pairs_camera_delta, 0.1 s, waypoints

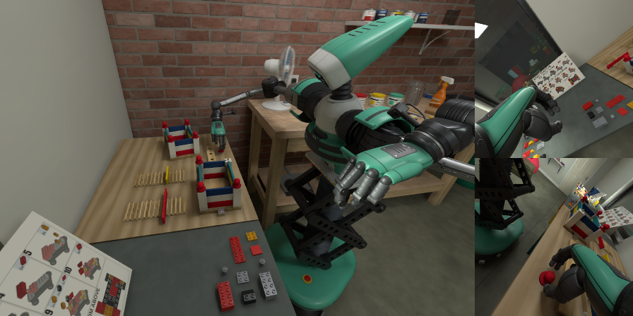R -90 -68 1248, -2 87 49, 21 48 -85, 37, tips 15 21 124, 23 72 125, 6 73 125, -10 40 66, -21 39 59. L 211 80 416, -28 85 44, 93 14 33, 17, tips 15 -31 124, 24 -62 126, 6 -63 126, -10 -40 66, -21 -39 60. Base. Camera 1385, 3 -86 -52

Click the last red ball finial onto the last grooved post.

R: position x=+1 y=+12 z=+7 rotation rx=+0.0 ry=-0.3 rz=+0.5 grip=-10 thumb thumb_x=+0 thumb_y=+5 thumb_z=+0 index index_x=+0 index_y=-5 index_z=+0 middle middle_x=+0 middle_y=-5 middle_z=+0 ring ring_x=+0 ring_y=-1 ring_z=-1 little little_x=+0 little_y=+0 little_z=-1 | L: position x=+0 y=+0 z=+0 rotation rx=+0.1 ry=+0.3 rz=+0.1 grip=+1 thumb thumb_x=+0 thumb_y=+1 thumb_z=+1 little little_x=+0 little_y=+0 little_z=+0 | base forward=+0 left=+0 turn_left=+0.0
